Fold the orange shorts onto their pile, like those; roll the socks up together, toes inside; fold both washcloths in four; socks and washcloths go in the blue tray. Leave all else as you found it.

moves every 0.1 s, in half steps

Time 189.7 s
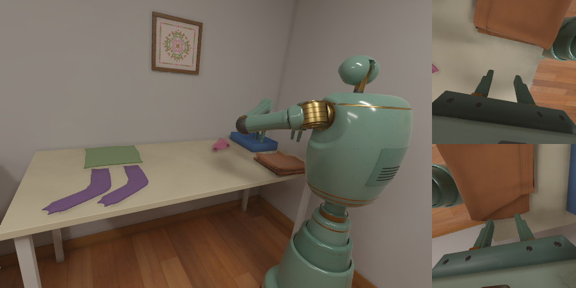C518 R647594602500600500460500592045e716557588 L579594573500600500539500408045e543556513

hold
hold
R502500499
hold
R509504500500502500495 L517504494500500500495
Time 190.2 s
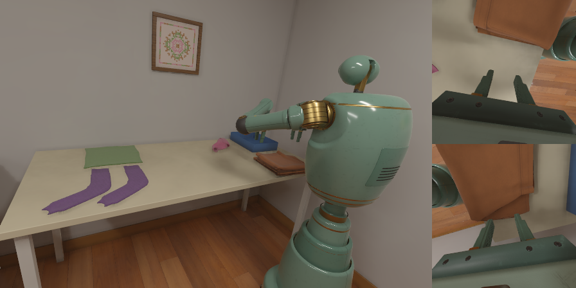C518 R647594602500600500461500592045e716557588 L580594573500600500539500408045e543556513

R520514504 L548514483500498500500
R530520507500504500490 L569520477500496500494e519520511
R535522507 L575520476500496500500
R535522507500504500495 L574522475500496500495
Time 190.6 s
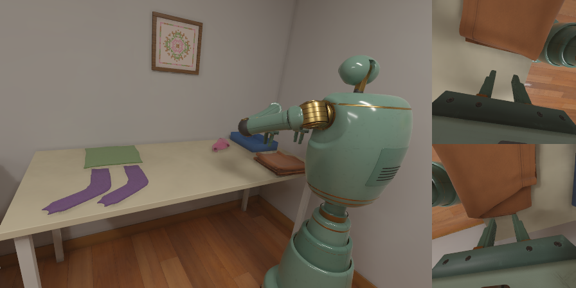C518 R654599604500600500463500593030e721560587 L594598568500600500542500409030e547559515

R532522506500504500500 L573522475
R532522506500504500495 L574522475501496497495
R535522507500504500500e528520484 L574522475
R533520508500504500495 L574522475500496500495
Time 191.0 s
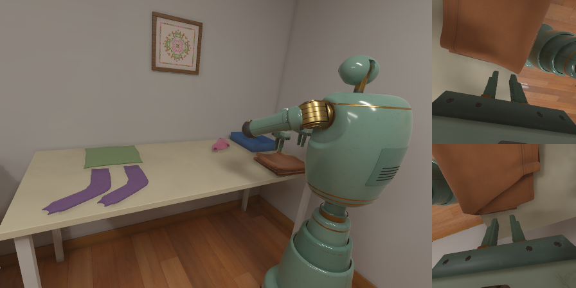C518 R660603605500600500466500594025e728563584 L608603563500600500544500410025e552562519

R532520506 L573522475500496500500e540520523
R532524506500504500495 L570524475499498498495e540526518
R529530504 L562528476e537526513
R524532504502502499495 L556532477500500500495e538526508
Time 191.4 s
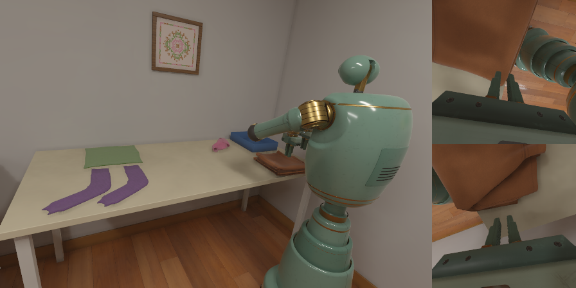C518 R667609607500600499468501595015e733567581 L623608558500600500545500411015e561567524

R524532504 L555534475e538528506
R526532503500502500500 L556532477e539528503
R526534503 L554532478e541528502
R526534503500502500490 L556532477501500497490
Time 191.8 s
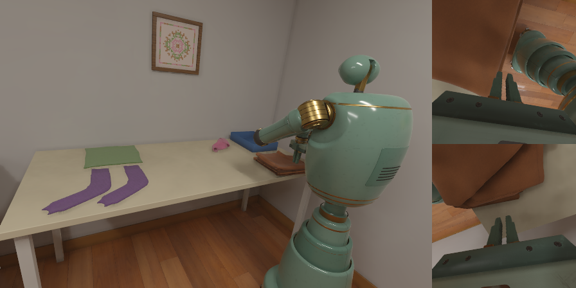C518 R672616608500600500469500595010e737571577 L635616553499600500545500411010e570573525

R524532504500504500500 L556532477
R519524502 L542524482500500500500
L520512490
hold
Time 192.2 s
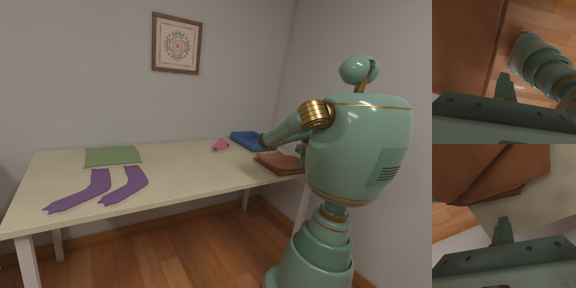C518 R676621608500600499471501596000e740573574 L644621549500600500546500411000e577577525

hold
hold
R500500500
R500504500 L500502500
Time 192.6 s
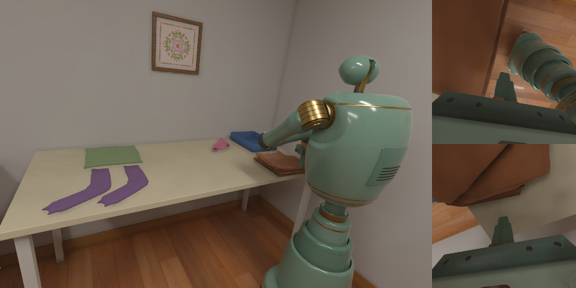C518 R676622608500600500471500596000e740573574 L644621549500600500545500411000e577577525

R499520498 L498520501
R496538497 L499540503
R494548496 L499550503e510536471
R496548495 L498548505e511534472
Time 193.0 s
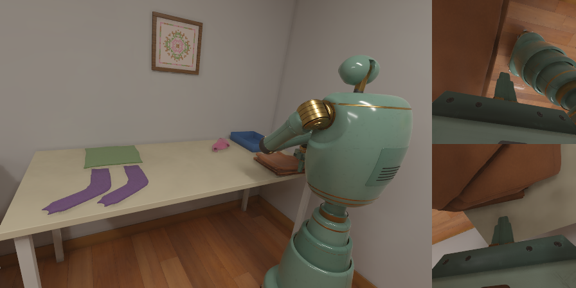C518 R676629608500600499471501596000e738576572 L644629550500600500545500411000e578582521

R496546495 L500548504
R496544495 L500544504
R491526495 L497526508
R488508495 L494508510
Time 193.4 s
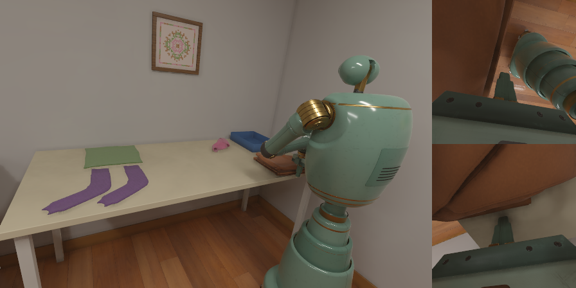C518 R674638607500600499471501596000e736580570 L643638552500600500545500411000e580587517

R488500495 L493500512
R488498495 L493498512
R486498498 L489498510
R483498502 L485500505
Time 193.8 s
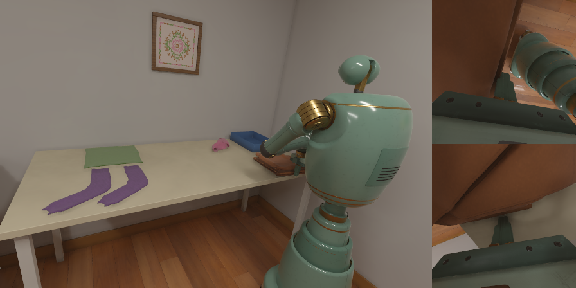C518 R671638607500600500471500596000e734581570 L642638554500600500545500411000e579586517

R480500501 L481500503
R480500501 L481500503
R481500503501500502500 L482500504
R481498503 L482500504
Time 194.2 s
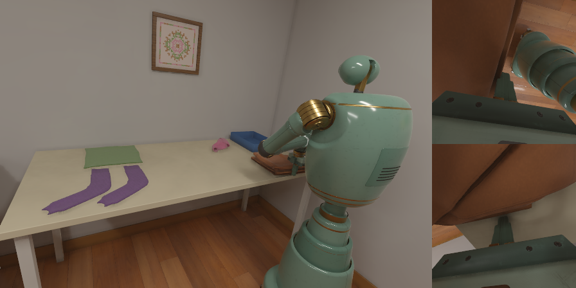C518 R668638607500600500471500596000e731581571 L638638555500600500545500411000e576586517

R481498503 L482500504
R481498503 L484500503
R481498503 L484500503
R483498502 L484500503
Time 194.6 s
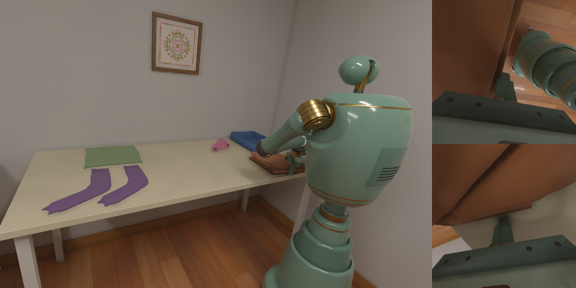C518 R664638608500600500471500596000e727581572 L635638556500600500545500411000e574585516

hold
R495498498 L496500502
hold
hold
R493500499 L492500502
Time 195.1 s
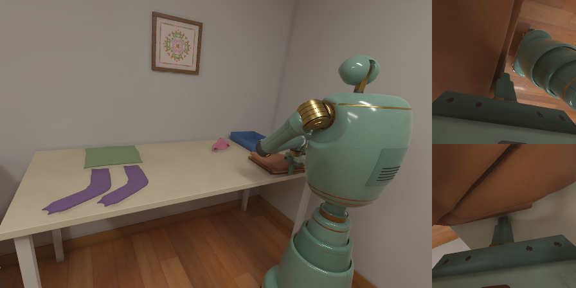C518 R663638608500600500471500596000e726581572 L633638556500600500545500411000e573585515

R487500500 L484500503
R482500500 L480500505
R482500500 L482500504
R484500499 L483500506
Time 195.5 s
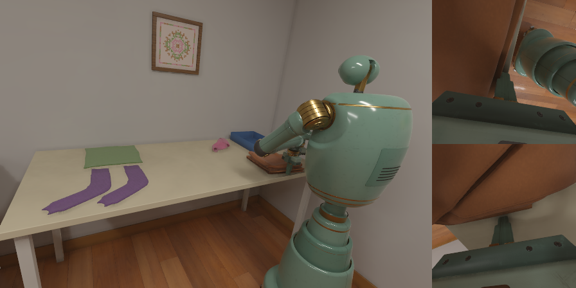C518 R660638609500600500471500596000e723581572 L629638557500600500545500411000e571584514

R484500499 L483500506
R482500500 L482500504
R482500500 L482500504
R482500500 L483500506
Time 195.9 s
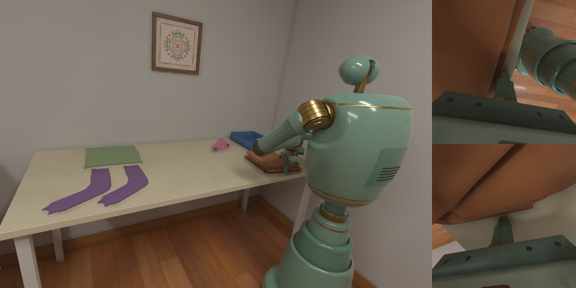C518 R656638609500600500471500596000e720581573 L625638558500600500545500411000e568584514

R487498500 L487498504
R501496502 L496496493
R517488507 L506488481
R519464506 L505464484e493490504
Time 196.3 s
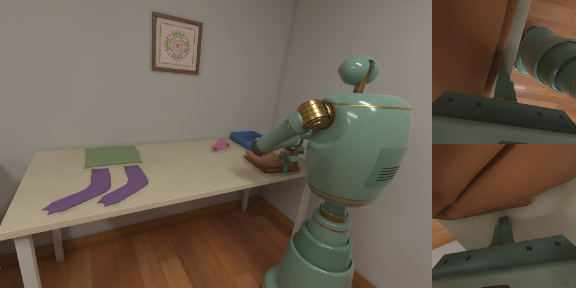C518 R657636610500600500471500596000e720581573 L625636556500600500546500411000e566583513

R507440501 L499440494e486476516
R500432500 L494430496e480464523
R497434499499500498510e500478518 L486432498498500501510e477460525
R484438495499498498509 L468438507498502501509
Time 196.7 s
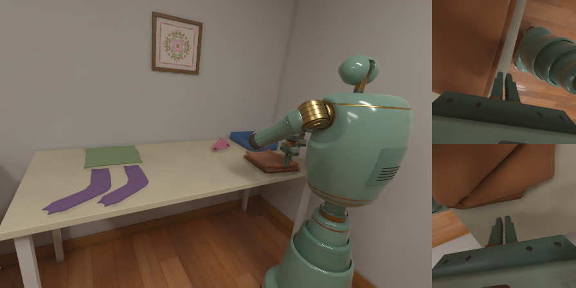C518 R658623610500600500471500596006e722576577 L623623555500600500546500411006e562576517

R469446486500496500509 L450444516500504500509
R461450484500496500500 L439450521
R459450484499496498507 L437450522498502501507
R459450484499494498500 L437450522498502501500
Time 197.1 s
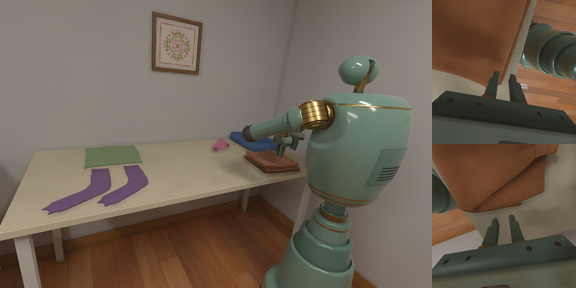C518 R649610607501600501467500594022e716570582 L609610560500600500543500410022e553567517

R462450485498494501508 L437452522500504500508
R461450484498496501500 L437450522
R461450484500496500507 L439450521501502502507e473466491
R459450484500496500500 L439450521499504503500e476468492
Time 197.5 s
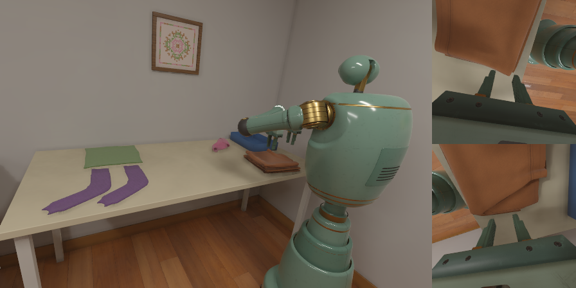C518 R640599604500600500464500593037e709563586 L596599565500600500541500409037e546559515

R461450484500496500508 L437450522498504501508e479466493
R461450484500496500500 L437450522
R462452485500496500500 L441454520500502500500
R478472491 L465472510
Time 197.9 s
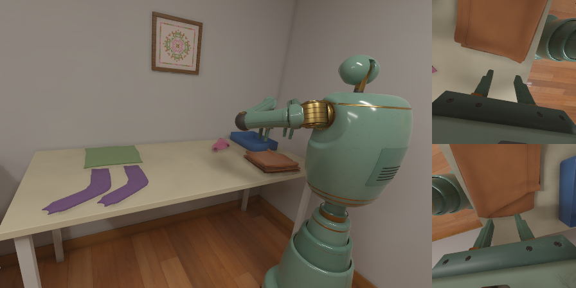C518 R632590601501600500461500592045e701554588 L584590569501600500539499408045e541552513

hold
R502498499
hold
hold
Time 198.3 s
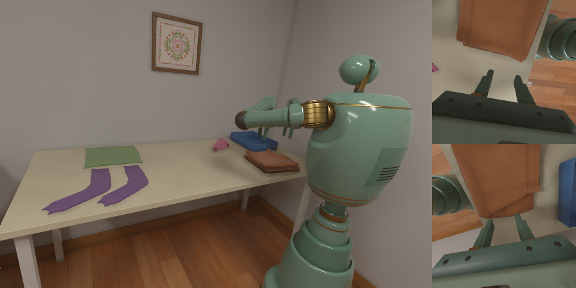C518 R631589600500600500461500592045e700553588 L582589570500600500539500408045e541551513

R500500500500498500500
B500501500
B501504501
R499498498 B503509502
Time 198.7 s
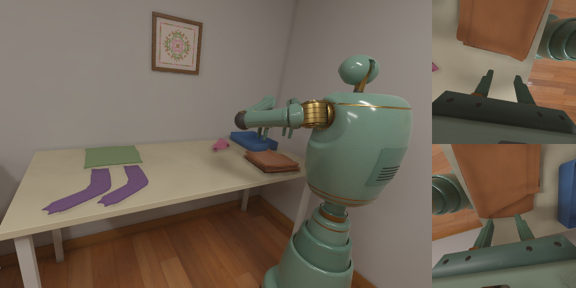C518 R630589600500600500460500592045e699553588 L581589570500600500539500408045e540551513

L497500499 B504515504
B505520505
B506525506
B507530507
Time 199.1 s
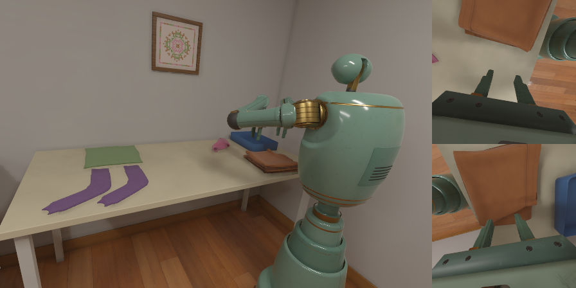C518 R618589598500600500459500591045e689553587 L570589567500600500541500409045e531551510

B509535509
B510539510
B510543511
B511547512
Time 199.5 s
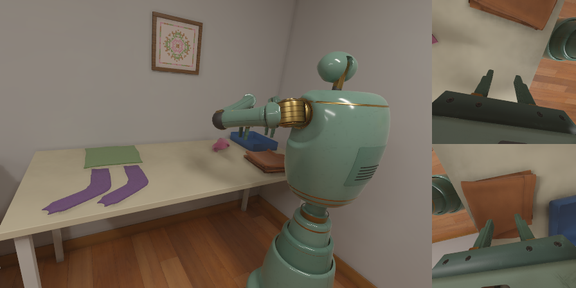C518 R596589594500600500456500590045e668553585 L549589561500600500544500410045e513551503

B513552513
B514555513
B514558514
B515561515
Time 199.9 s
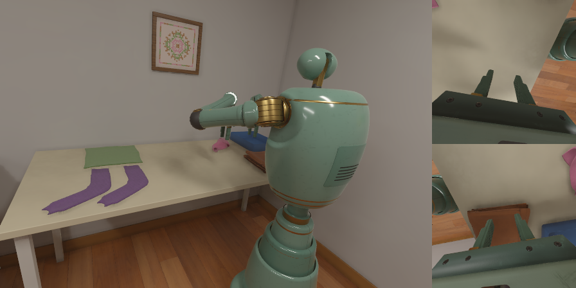C518 R566589587500600500452500588045e640553581 L520589552500600500548500412045e488551493

B516563516
B516565516
B516568517
B516569517
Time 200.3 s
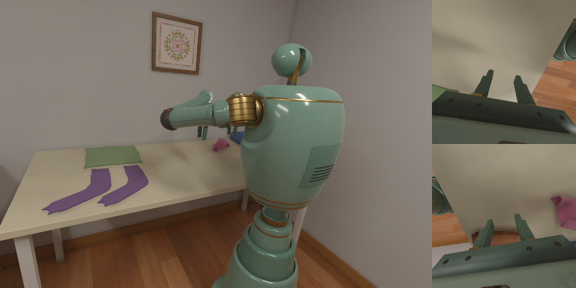C518 R531589577500600500448500585045e605553575 L487589540500600500552500415045e458551479

B517571518
B517570518
B517571517
B518573517
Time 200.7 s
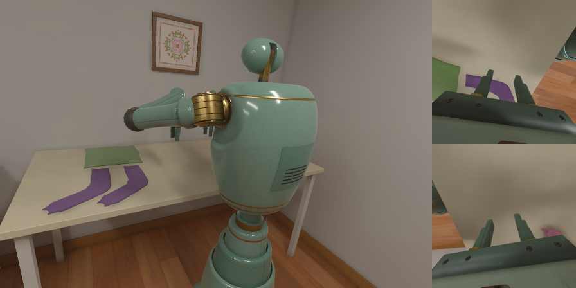C518 R494589564500600500443500582045e569553566 L452589525500600500556500417045e427551462

B517572518
B516570518
B517569517
B517567517
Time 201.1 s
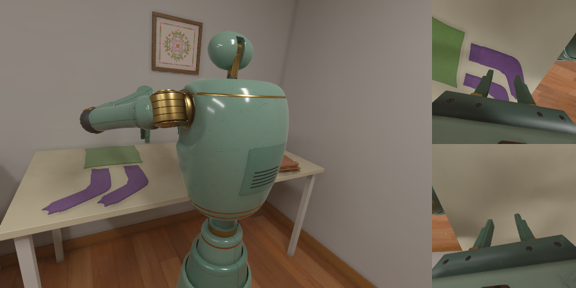C518 R459589549500600500439500579045e532553556 L419589508500600500561500421045e396551444

B516566517
B515564516
B515561515
B514558514
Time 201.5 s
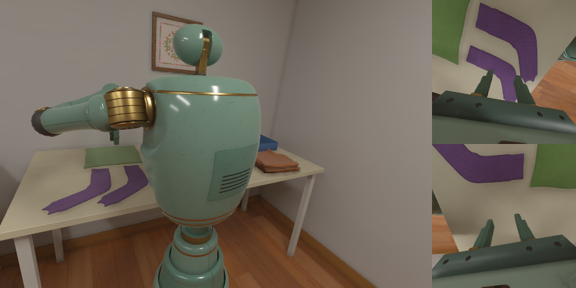C518 R427589534500600500435500576045e500553545 L389589491500600500565500424045e370551427

B514555513
B513551513
B511548512
B510543511
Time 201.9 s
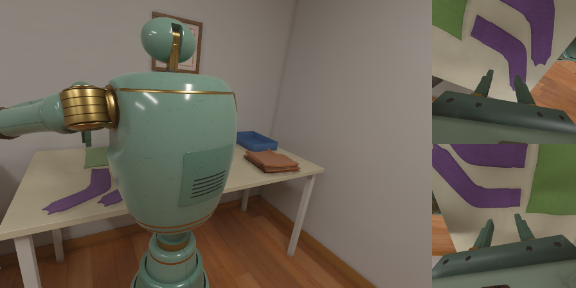C518 R405589523501600500433500574045e474553534 L369589479501600500567500426045e349551411

B510539510
B509535509
B508531507
B506526506
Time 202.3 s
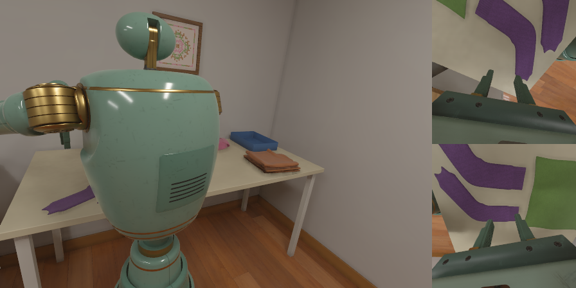C518 R388589514501600500431500572045e457553527 L353589468501600500569500428045e335551400

B505520505
B504515504
B503510503
hold
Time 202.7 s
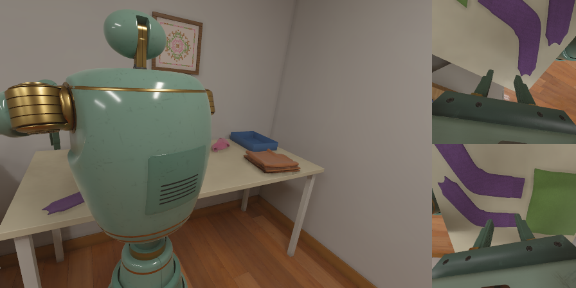C518 R381589509500600500430500571045e449553523 L346589463501600500570500429045e329551395

hold
hold
R507508505500502500500 L517506498500486500500
R511516508500504500497 L531516496500472500497
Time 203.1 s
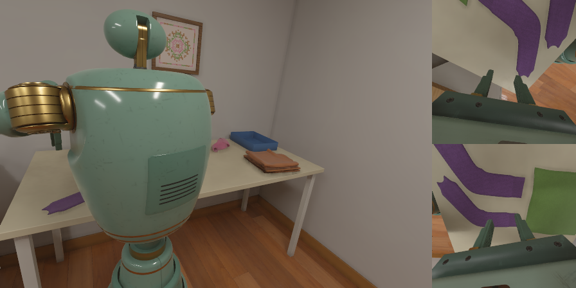C518 R381590510501600500430500572045e450554523 L348590463500600500575500434045e329551395

R514518511500504500500 L538520495500466500500
R517518512500504500500 L540518496502466499500
R517518512500506500500 L540518496502466499500
R515520513500506500500 L538518495500466500500
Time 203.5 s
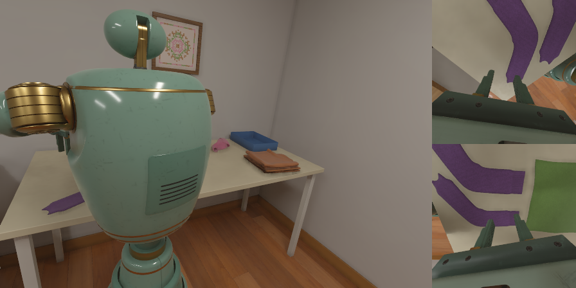C518 R385594513500600500433500575042e453557524 L357594462500600500590500456042e329551396

R515520513500504500500 L538518495500468500500
R514518511500504500500 L538518497499468498500e506510508
R514518511500506500500 L540520496499466498500
R514518511500506500497 L540520496502466499497
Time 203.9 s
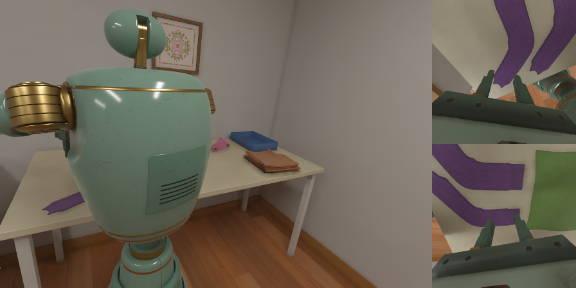C518 R387598515500600500436500577042e457559524 L364598461500600500597500477042e330552398

R515518513500504500500 L538518495502468499500
R515518513500504500500 L538518495500468500500
R514518511500506500500 L538518495500468500500
R514520511 L540518496501466497500
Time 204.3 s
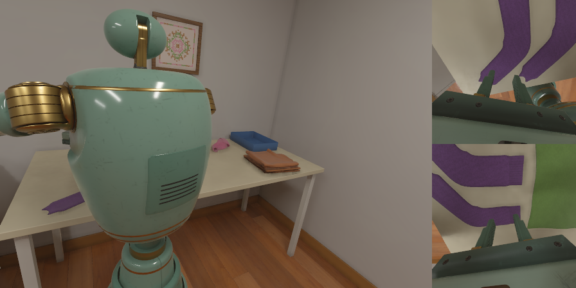C518 R391603518501600500439501579039e461562525 L374603460500600500600500505039e332553401

R514518511501504502500 L538518497502466499500
R515518513501506502497e517520498 L538518495500468500497e511514517
R517518512500506500500 L538518495500468500500
R514518511 L538518497499468498500
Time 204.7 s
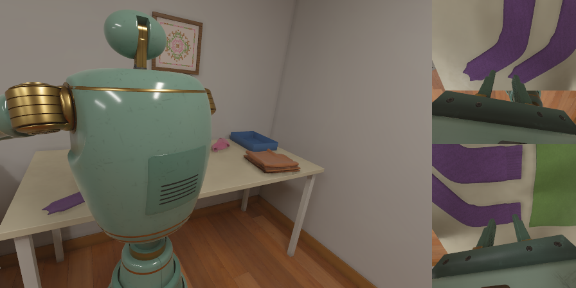C518 R394607521500600500442500581036e465566525 L381607459500600500596500527036e334556405

R514518511500504500500 L538518497502466499500
R515518513500506500500 L539520494502466499500
R514518511500506500500 L538518495500468500500
R514518511502504499500 L538518497499466498500
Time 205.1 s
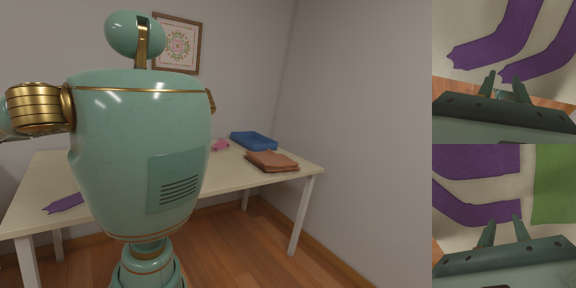C518 R397611524500600500445500584036e468568524 L390612459500600500585500553036e336557409

R515520513502504499497 L538518497500466500497
R515518513500506500500 L538518495500468500500
R515518513 L538518497502466499500e519518515
R514518511500504500500 L540520496501466497500
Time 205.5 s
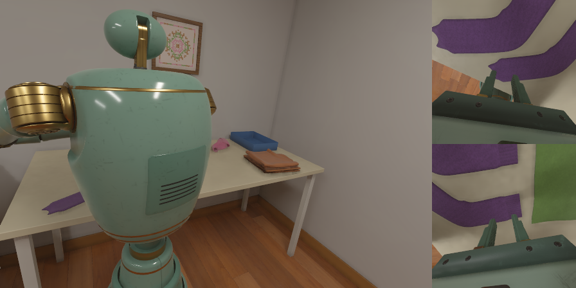C518 R400616526500600500448500585033e471570524 L399616458500600500568500573033e340560414

R514518511501506502500 L539518494502468499500
R517520512501506502500 L538518495500468500500
R515520513500504500500 L538518497500466500500
R512516510500504500500 L536518496500468500500
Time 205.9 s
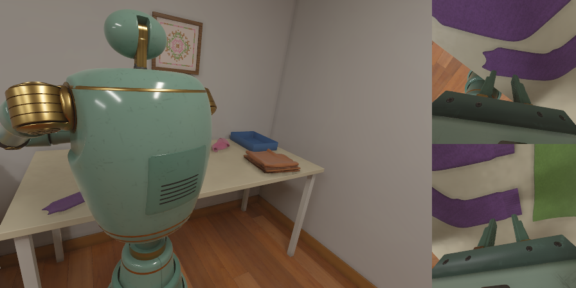C518 R403620529500600500451500587033e475572523 L407620457499600500547501588033e345562418

R507510505 L521510497502482499500
hold
R502498499
hold
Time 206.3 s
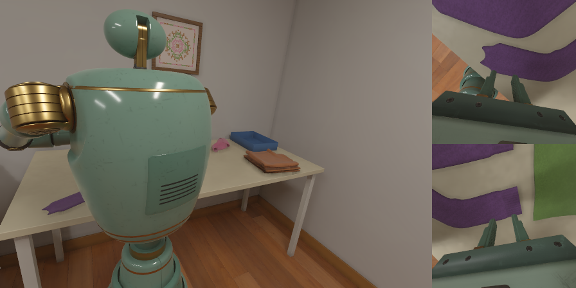C518 R404621529500600500452500588033e476573523 L408621457500600500543500590033e346563420

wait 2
R499498498
hold
R499498498
hold
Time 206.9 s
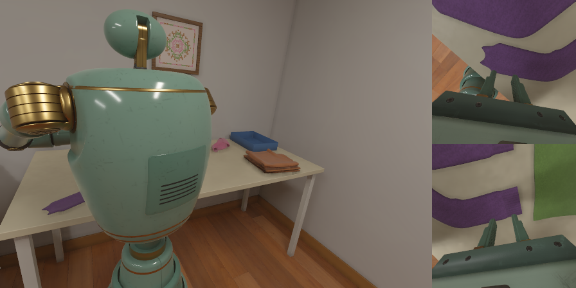C518 R404621529500600500452500588033e476573523 L408621457500600500543500590033e346563419

hold
R493526504 L496526495
R484552508 L488552493e503540470
R479562508 L484562490e504546462
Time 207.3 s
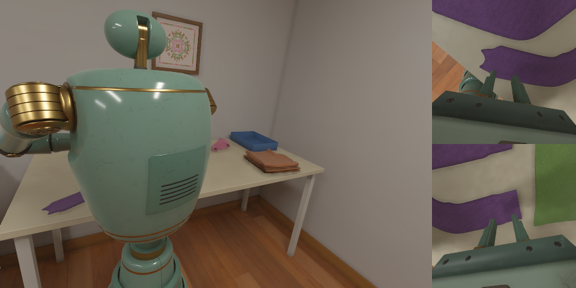C518 R402628531500600500452500588033e474575521 L407629456500600500543500590033e347567416

R481560507 L484558490500498500500e505538464
R491542504 L490542494
R498524501 L498526496500500500500
R502518499 L501520497
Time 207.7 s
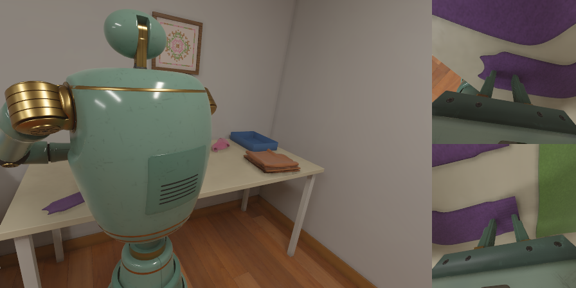C518 R400636532500600500452500588033e471578518 L405637455500600500543500590033e348573411

R501516497 L500516500
R500508500 L500508500
R500502500500500500497 L502502499500500500497
R500502500500500500496
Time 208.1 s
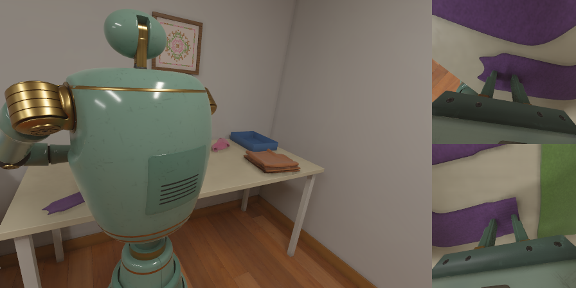C518 R400638531500600500452500588032e471579517 L405639455500600500543500590031e348574411

R500502500500500500490 L500502500
hold
R501502497500500500510
hold
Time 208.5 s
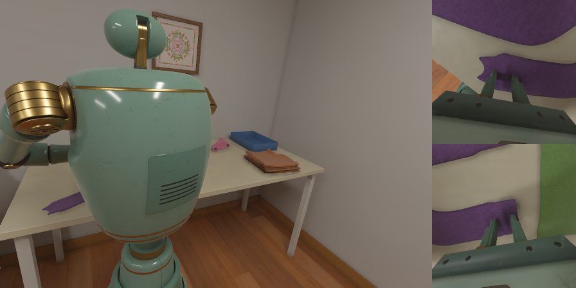C518 R400638531500600500452499588032e471579517 L405639455500600500543500590030e348575411

hold
hold
hold
R501502497500500500494 L501502502500500500496
R503502496500500500490 L502502504500500500490
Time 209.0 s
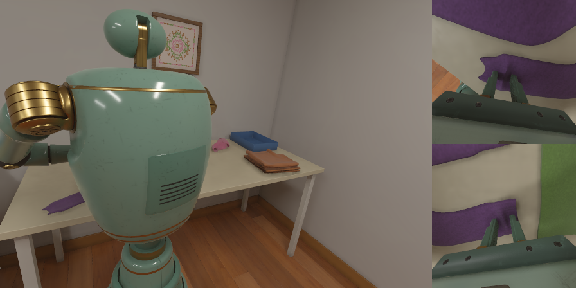C518 R400638531500600501452499588026e471579517 L405639455500600500543500590027e349575411

R503502496 L502502504
R505502496497500499495 L502502504500500500497
R504502494 L502502504
R504502494500500500496 L502502504500500500495
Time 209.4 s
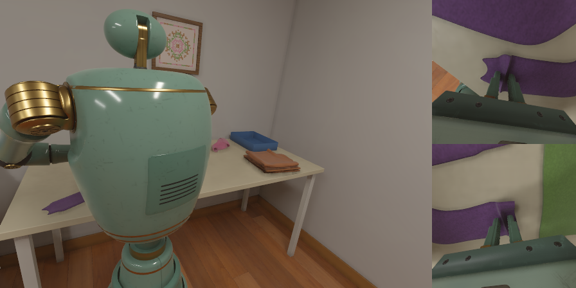C518 R400638530500600500452500588013e471579517 L405639456500600500543500590013e349575411

L503502505
R505502496500500500496 L504502505500500500496
R505502496
R505502496499500498497 L502502504500500500497
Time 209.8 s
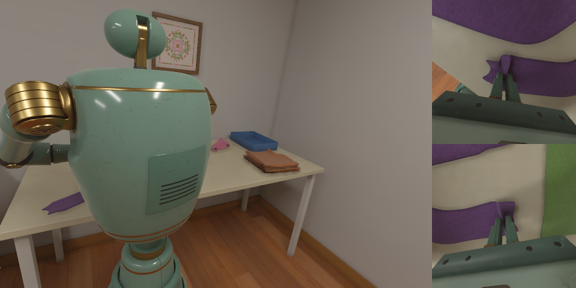C518 R401638530499600500452500588009e472579517 L406639456500600500543500590008e350575412

R505502496 L502502504
R503502496 L502502504
R503502496 L502502504
R505502496 L502502504
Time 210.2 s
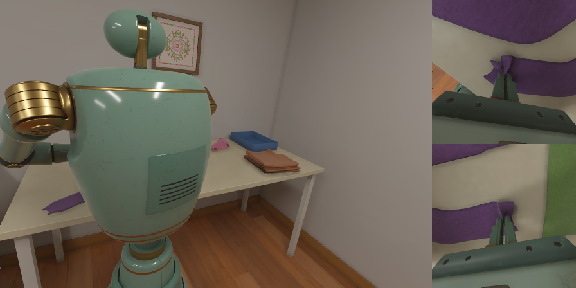C518 R401638529500600500452500588005e473579517 L406639457500600500543500590004e350575413

R503502496
hold
hold
R500484500 L502484499
R501468502 L501466497
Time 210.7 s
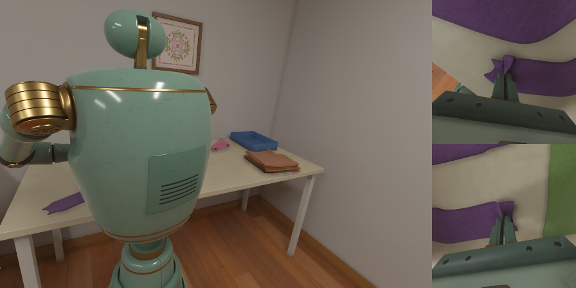C518 R401637528500600500452500588005e473579517 L406637457500600500543500590004e350574413

R501458502 L498456496
R500458500e500490509 L499456494
R499458503 L499456494
R496460502 L496458495
